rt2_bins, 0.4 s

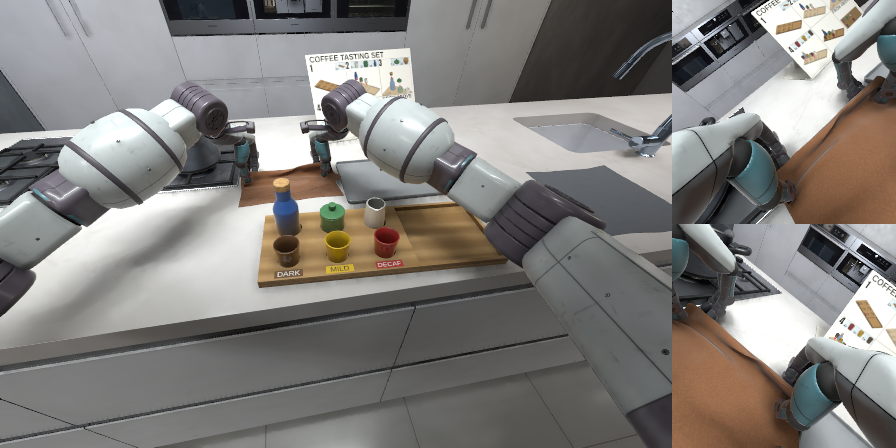R 953 39 941, -1 0 -100, 93 36 -1, 11, tips 22 44 151, 30 74 153, 6 77 153. L 916 256 950, 0 0 -100, -100 4 0, 26, tips 22 -35 153, 30 -82 155, 6 -81 155. Base. Head 0 42. Camera 231 0 1361, 74 0 -67, 0 -100 0

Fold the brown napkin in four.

0 124 129 127 128 128 128 197 128 123 130 128 132 129 128 131 129 128 128 128 128 128 128 199 128 128 128 128 128 128 128 128 128 128 128 128 128 128
